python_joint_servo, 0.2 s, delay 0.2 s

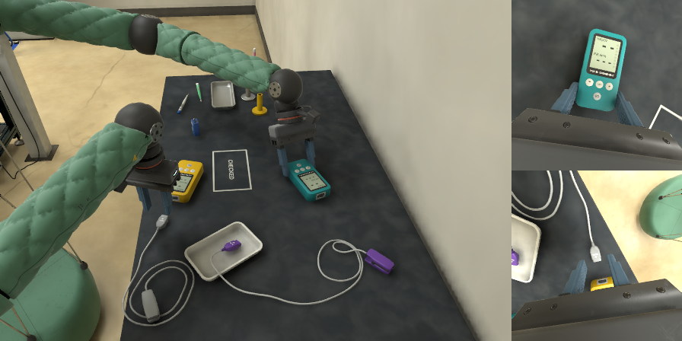R joints 57 57 -59 120 75 -100 -14, 664 -289 905, 0 0 -100, -94 33 0, 39. L joints 76 9 -78 57 85 -64 -27, 1005 -143 870, 15 -44 -88, -94 -33 0, 65. Torso joints 650. Camera 818 -919 1520, 7 76 -64, 100 -9 0
right.servo_j([0.994, 0.991, -1.031, 2.088, 1.311, -1.747, -0.248])
right.gripper.move(0.039)
left.servo_j([1.318, 0.159, -1.359, 1.003, 1.480, -1.125, -0.470])
left.gripper.move(0.065)
torso.move(0.650)

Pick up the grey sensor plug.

right.servo_j([0.975, 0.994, -1.039, 2.077, 1.292, -1.725, -0.271])
left.servo_j([1.316, 0.160, -1.360, 1.005, 1.478, -1.123, -0.468])
left.gripper.move(0.054)
